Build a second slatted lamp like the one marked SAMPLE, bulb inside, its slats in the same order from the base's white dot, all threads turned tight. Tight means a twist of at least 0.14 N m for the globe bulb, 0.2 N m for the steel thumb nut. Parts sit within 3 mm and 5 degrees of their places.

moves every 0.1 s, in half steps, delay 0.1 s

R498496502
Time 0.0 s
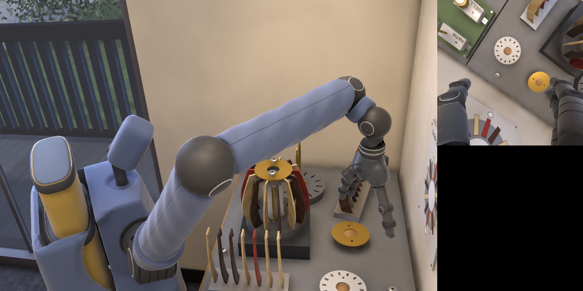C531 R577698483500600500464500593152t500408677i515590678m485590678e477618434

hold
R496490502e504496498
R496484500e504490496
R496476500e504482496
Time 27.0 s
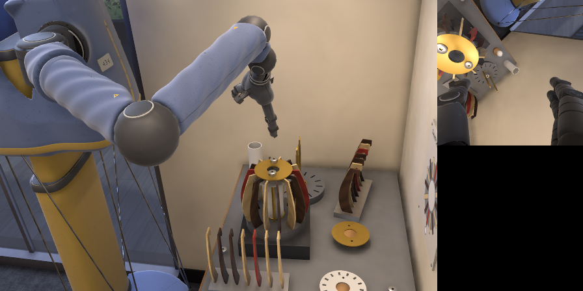C531 R510656565493583555447451569152t500408677i515590678m485590678e453593428

R494492536488488496500e540452537
R495494534488490496500e537454532
R495492529488490496500e533452535
R494494525488490496500e529448534
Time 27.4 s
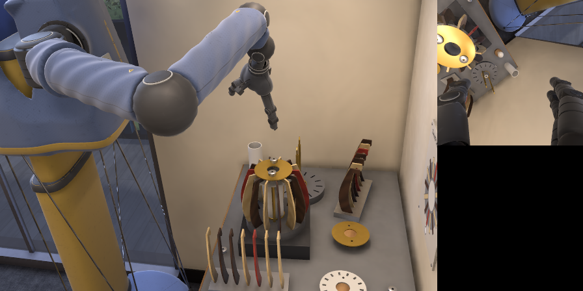C531 R510655571492588547440458568152t500408677i515590678m485590678e462583436

R495496523486492496500e529452534
R495492521486492496500e527450535
R496494518489492498500e523450534
R497496516489492498500e519452531
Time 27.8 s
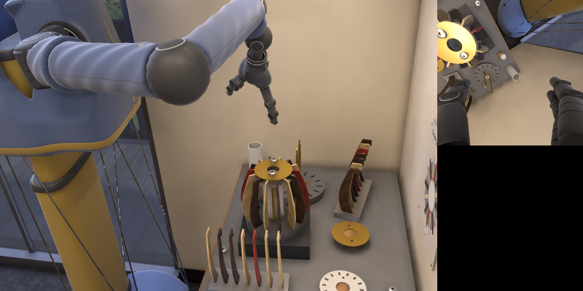C531 R509655575491592538434466567152t500408677i515590678m485590678e469572445

R496496514488494496500e518454532
R498496511488494496500e516454533
R496494508488494496500e513456531
R498494507488494496500e511454532
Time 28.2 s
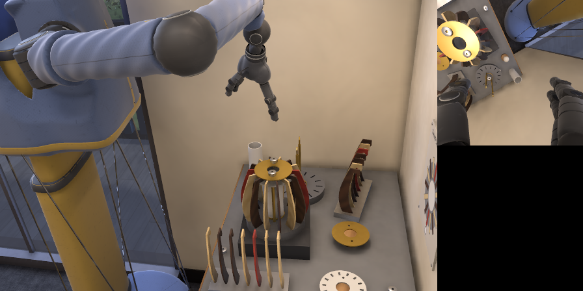C531 R509655577492595529430473566152t500408677i515590678m485590678e474561452

R499496504488494496500
R499496504488496496500e509460531
R499494503488496496500e506456530
R499494503488496496500e506458530
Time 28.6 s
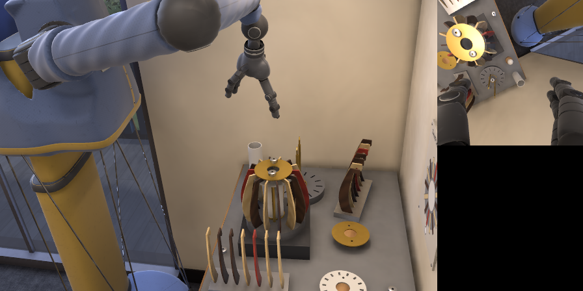C531 R509654577494598521427481566152t500408677i515590678m485590678e476552459

R499494503490496497500e505466526
R500494500490498497500
R501494497490498497500e502470525
R501496497490498497500
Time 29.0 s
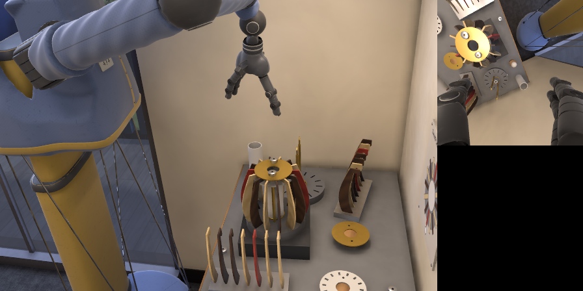C531 R510654576495599513425488565152t500408677i515590678m485590678e477543465

R500494500490498497500e502470523
R500494500492498496500
R501494497492498496500e500476517
R499496498493498498500
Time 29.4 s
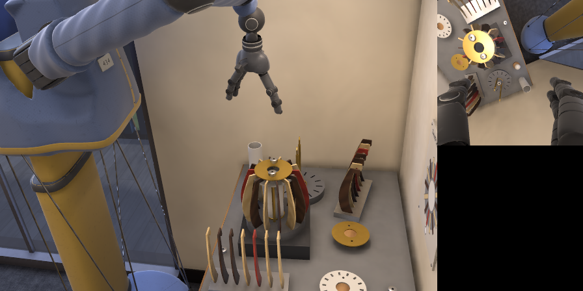C531 R510653575497600507424493564152t500408677i515590678m485590678e478537470

R500494500493498498500e499480515
R499496498495498498500
R499496498495498498500e497484510
R500494500495500498500e500484511
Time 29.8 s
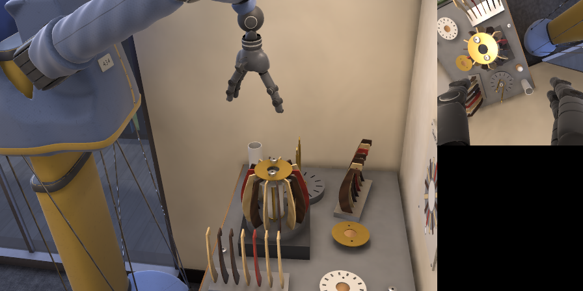C531 R511653574499600503423497563152t500408677i515590678m485590678e477532474

R500494500e499488509
R500498500497500499500
R498498501
R499496503497500499500
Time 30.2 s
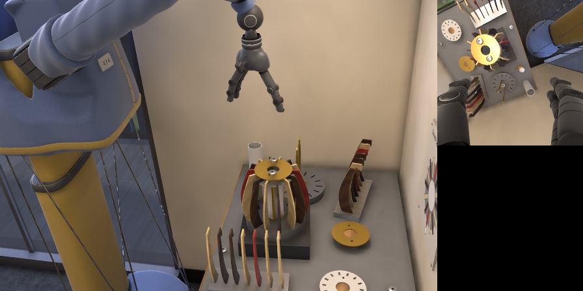C531 R511652573500600501423499563152t500408677i515590678m485590678e477529476

hold
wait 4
R497498503
hold
R497498503
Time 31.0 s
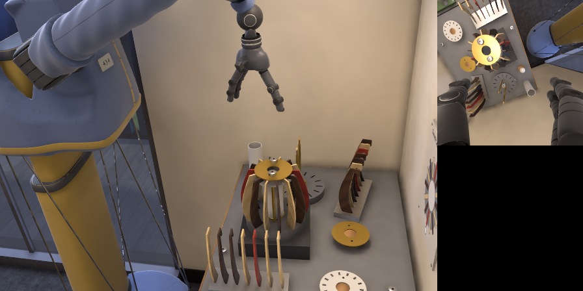C531 R511652573500600500423500564152t500408677i515590678m485590678e477528477

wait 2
R496496506t500505500i500495500m500495500
R494496508500498500500t500512500i500488500m500488500
R495494510i500489500m500489500
R496496512t500510499i500490499m500490499
R495506515t500507499i500490499m500490499
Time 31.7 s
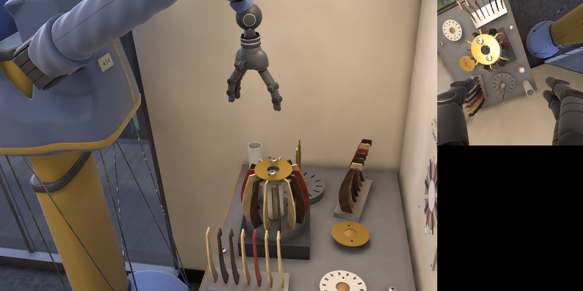C531 R511652574500600500422500563138t500419677i515579679m485579679e478528478

R491520518t500507500i500489500m500489500
R489530523500498500500t500506500i500488500m500488500
R490536525t500507500i500487500m500487500
R490538525t500507500i500488500m500488500e521522518
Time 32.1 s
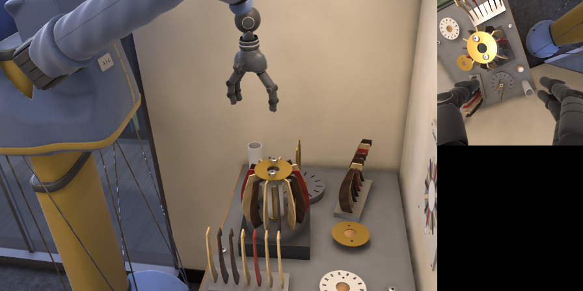C531 R509656578500600500422500562117t500427677i515567678m485567678e480531481

R488538526500498500500t500508500i500488500m500488500
R488540527t500508500i500488500m500488500
R488540527t500509500i500488500m500488500
R488542527500498500500t500509500i500488500m500488500
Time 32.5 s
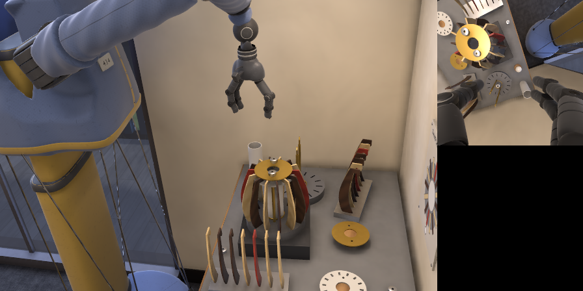C531 R508665583500600500421500561093t500436677i515552678m485552678e486535486

R488544526t500510500i500488500m500488500
R490542525t500510500i500490500m500490500
R490544525t500511500i500495500m500495500e520530521
R489544523500498500500t500512500i500496500m500496500
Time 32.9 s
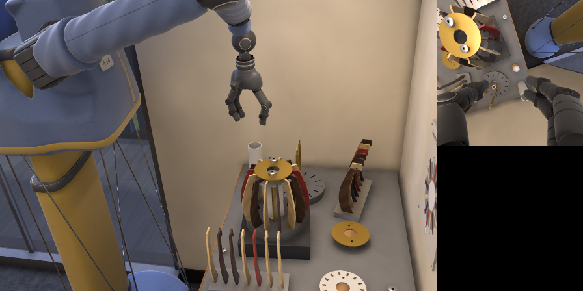C531 R506674588500600500421500561068t500448677i515538678m485538678e491542491

R491544522t500512500i500498500m500498500
R491546522t500502500i500496500m500496500
R492546520501498497500t500510498i500490498m500490498
R491548516t500502500i500499500m500499500
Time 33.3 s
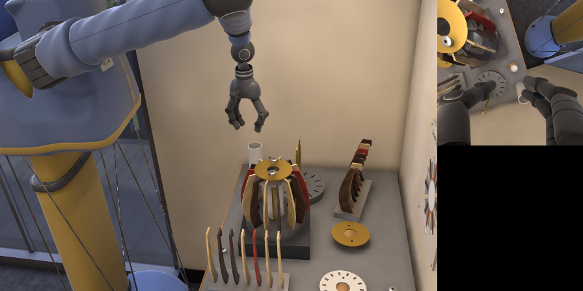C531 R504684592499600500420500560052t500460677i515535678m485535678e495549497

R491546516t500511498i500495499m500495499e515534514
R493546515t500500501i500505501m500505501e515534518
R495546515500498500500
R494550513
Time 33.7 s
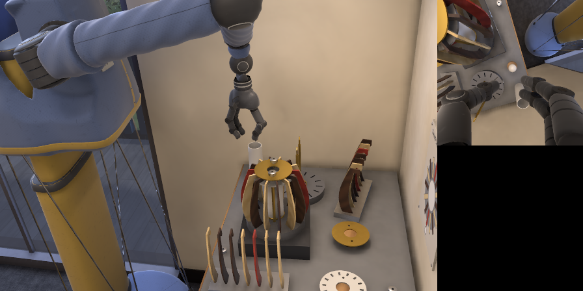C531 R503695595500600500420500559040t500468676i515530677m485530677e499556501

R495550510
R494550508t500499500
R496548508e510536511
R498548505
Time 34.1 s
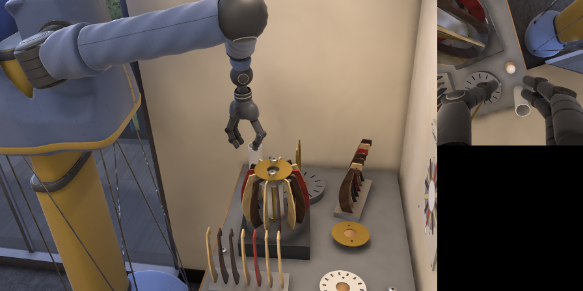C531 R502706597500600500419500559047t500465677i515534678m485534678e502566504

R498548505
R497550503
R499550503
R499546503
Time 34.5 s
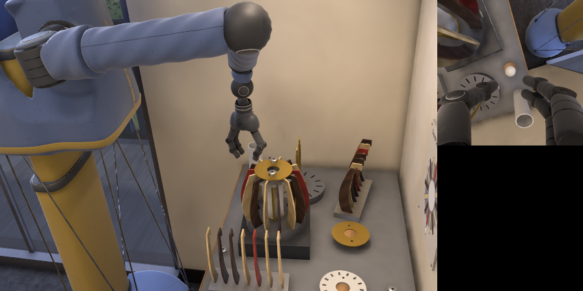C531 R502717598500600500419500559047t500464677i515534678m485534678e504574506

R498544501
R498542501e504528505
R497540503e503530509
R498536505e503530508
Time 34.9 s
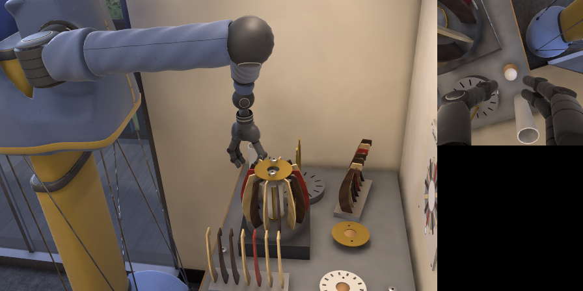C531 R502728597499600500419500559047t500464677i515534678m485534678e505581508

R496532501e505530502
R500522500
R499518503
R497516503
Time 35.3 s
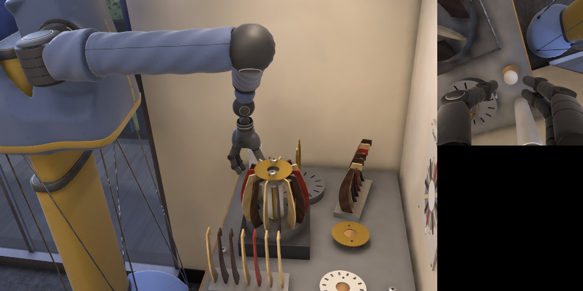C531 R502735597500600500419500559047t500464677i515534678m485534678e506586509

R499510504
R499506503
hold
hold
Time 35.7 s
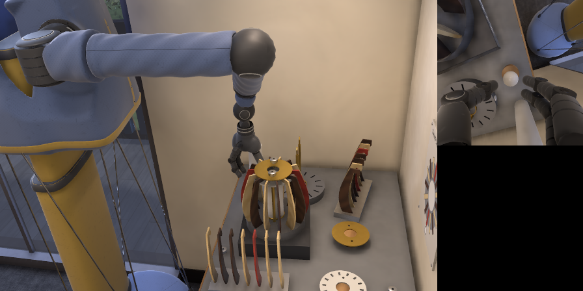C531 R502738598500600500419500559047t500464677i515534678m485534678e506589509

R499498503
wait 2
R499512503
R498528501
R498540501
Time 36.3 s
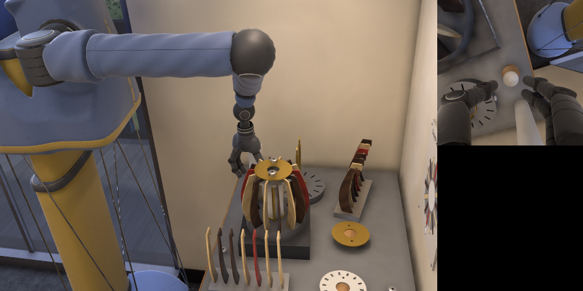C531 R502739598500600500419500559047t500464677i515534678m485534678e506590509

R498542501
R499536503
R497526503
R499512503
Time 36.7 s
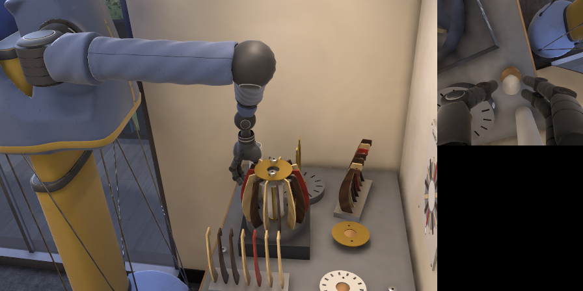C531 R502748598500600500419500559047t500464677i515534678m485534678e506597510

hold
hold
hold
Rt500505500i500495500m500495500
hold
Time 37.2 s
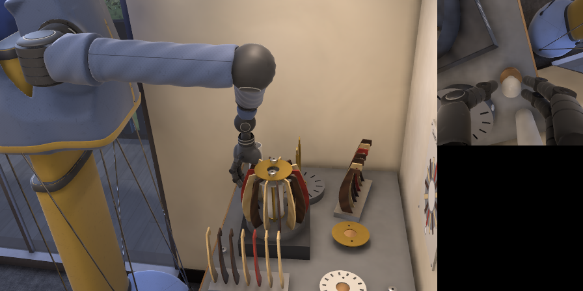C531 R502750598500600500419500559047t500464677i515534678m485534678e506599510

Rt500505500i500495500m500495500
Rt500505500i500495500m500495500
Rt500505500i500495500m500495500
Rt500505500i500495500m500495500
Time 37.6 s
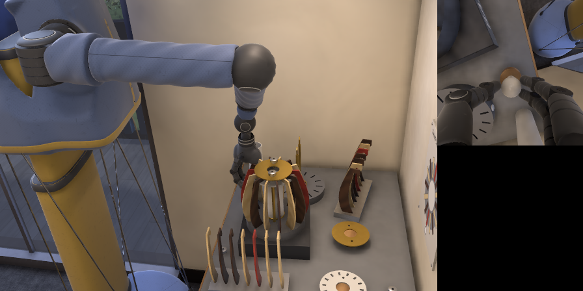C531 R502750598500600500419500559034t500471677i515528678m485528678e506599510

Rt500501500i500499500m500495500
Rt500505498i500496499m500496499
Rt500517494i500487496m500488496
Rt500528488i500479492m500481492
Rm500481493
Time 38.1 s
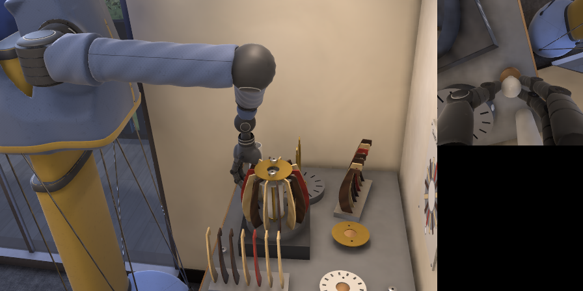C531 R502750598500600500419500559029t500473676i515526678m485524678e506599510

Rt500524490i500479492m500481493
R499492503
R499480503e501484502
R498470501i500479493
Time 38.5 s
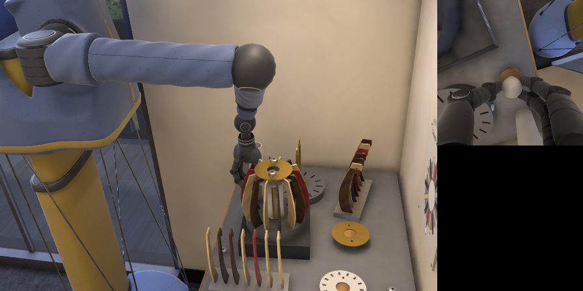C531 R502749598500600500419500559026t500476675i515525678m485523677e506599510

R499464503
R497466503
R497472503
R498482501
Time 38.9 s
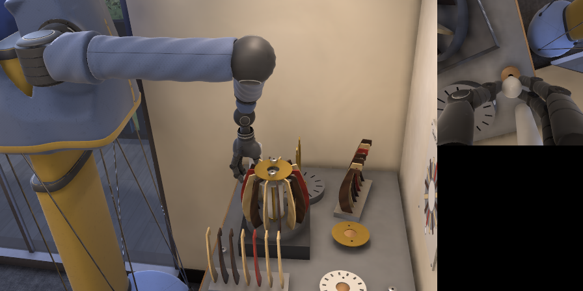C531 R502743598500600500419500559026t500476675i515525678m485523677e506593510

hold
R499496503
hold
hold
R499476503
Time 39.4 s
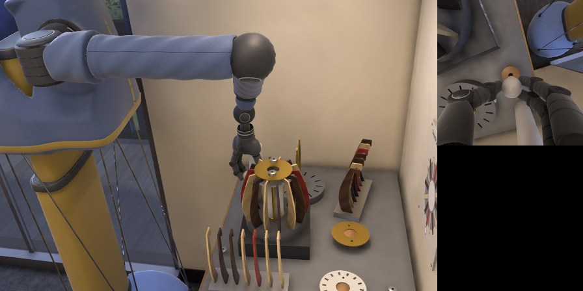C531 R502741598500600500419500559026t500476675i515525678m485523677e506592509

R503450503e499460496
R520422503500496500500
R539402508500490500500
R552394509498488501500t500526489i500476491m500479492
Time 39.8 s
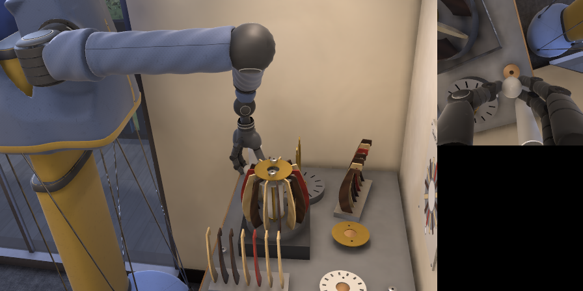C531 R504731598500600500418500558026t500476675i515525678m485523677e506584508

R558390509498488501500t500528488i500475491m500478492e490414501
R561390510500488500500e487416498
R563390512500486500500e485422499
R563390510498486501500e485426505
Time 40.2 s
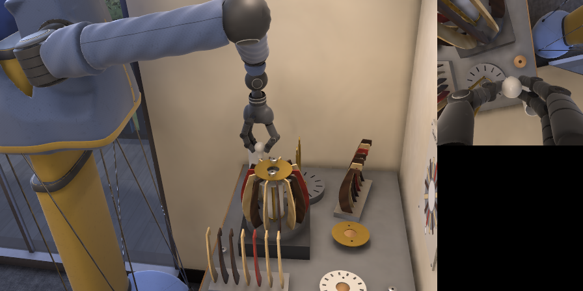C531 R516708599500600500413500550026t500476675i515525678m485523677e503565508

R561390510498488501500e485432505
R561388510500488500500e482430509
R561392510500486500500e481432513
R561390510500486500500e483438517
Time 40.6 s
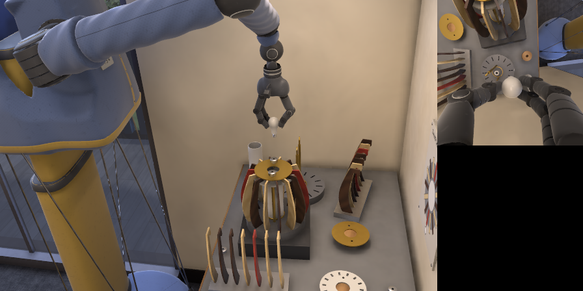C531 R530685601500600500409500541026t500476675i515525678m485523677e499549509

R561394510498486501500e485442522
R565410511498486501500e487452530
R564440514500486500500e495472534
R541516509e513518525
